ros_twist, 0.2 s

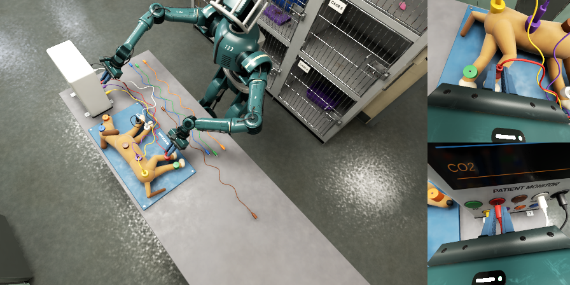R 743 -239 143, 72 -5 -70, 15 -96 22, 13. L 622 315 94, 70 11 -70, 15 -99 0, 13. Base. Camera 766 856 1266, -29 -36 -89, -85 52 7

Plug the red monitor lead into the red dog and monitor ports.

right_twist: {linear: {x: 0.030, y: 0.002, z: 0.003}, angular: {x: 0.00, y: 0.00, z: 0.00}}
right_gripper: {position: 0.000}
left_twist: {linear: {x: 0.000, y: 0.000, z: -0.041}, angular: {x: 0.00, y: 0.00, z: 0.00}}
left_gripper: {position: 0.000}
cmd_vel: {linear: {x: 0.000, y: 0.000}, angular: {z: 0.00}}
